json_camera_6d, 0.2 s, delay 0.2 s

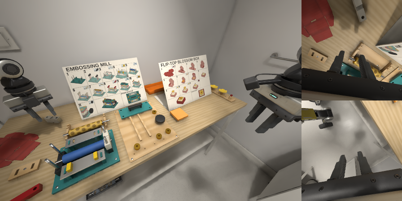R 329 74 314, 0 79 61, 0 -61 79, 31. L -456 66 440, 1 80 61, 66 -46 60, 38. Base. Head 0 37. Camera 441, 0 -80 -61
{"right": {"position": [0.329, 0.074, 0.314], "rotation": [-1.000, -0.003, 0.003, 0.004, -0.609, 0.793], "gripper": 0.031}, "left": {"position": [-0.456, 0.066, 0.440], "rotation": [-0.753, -0.396, 0.526, 0.658, -0.460, 0.596], "gripper": 0.038}, "base": [0.000, 0.000, 0.000], "head": [-0.001, 0.651]}

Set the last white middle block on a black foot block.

{"right": {"position": [0.329, 0.074, 0.314], "rotation": [-1.000, -0.003, 0.003, 0.004, -0.608, 0.794], "gripper": 0.031}, "left": {"position": [-0.501, 0.063, 0.486], "rotation": [-0.918, -0.242, 0.314, 0.397, -0.560, 0.727], "gripper": 0.038}, "base": [0.000, 0.000, 0.000], "head": [-0.004, 0.651]}
